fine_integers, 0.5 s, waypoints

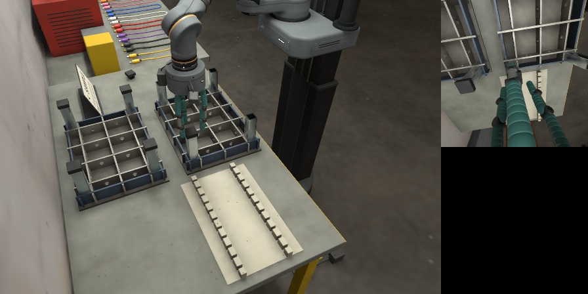R 584 302 170, 0 0 -100, -83 -56 -1, 57. Base. Camera 808 994 783, -30 -65 -70, -91 42 0
58448,30164,16972,-27684,14735,-41,5717,0,0,0

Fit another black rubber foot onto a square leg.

55445,11924,18551,-25805,17971,-68,5721,0,-3,-2
